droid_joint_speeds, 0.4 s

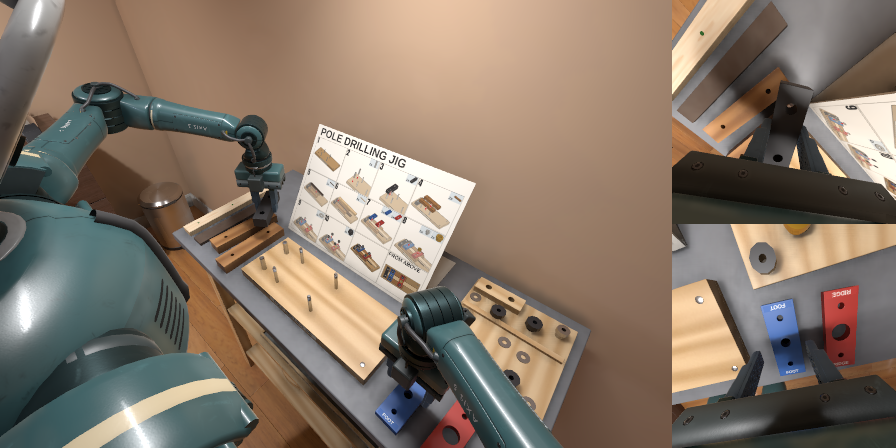R joints 77 65 -93 123 -102 81 -120, 362 -258 54, 0 0 -100, -2 -100 0, 59. L joints 98 53 -109 101 -87 78 -97, 464 269 96, -1 1 -100, 60 -80 -1, 35. Torso joints 412. Base. Camera 120 -338 618, 53 53 -66, 70 -72 -2

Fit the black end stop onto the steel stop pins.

[0.00, 0.00, 0.00, 0.00, 0.00, 0.00, 0.00, 0.46, 0.05, -0.14, -0.05, 0.36, -0.03, -0.05, -0.22, 1.00, -0.002, 0.000, 0.000, 0.000]
